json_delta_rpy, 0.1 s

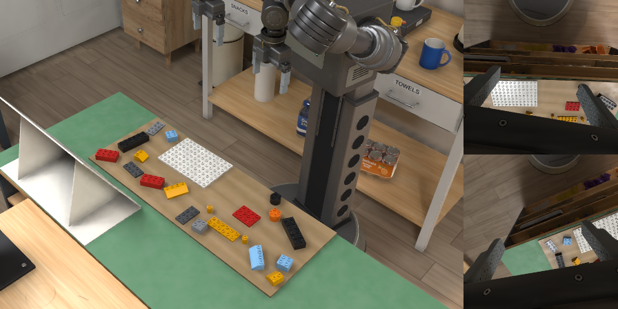R 332 -200 290, 0 0 -100, 0 100 0, 110. L 309 71 265, 0 0 -100, 0 100 0, 110. Base. Camera 1220 1076 1172, -46 -59 -66, -80 60 3

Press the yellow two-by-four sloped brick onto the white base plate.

{"base": {"forward": 13.7, "left": 0.2, "turn_left": 2.3}}
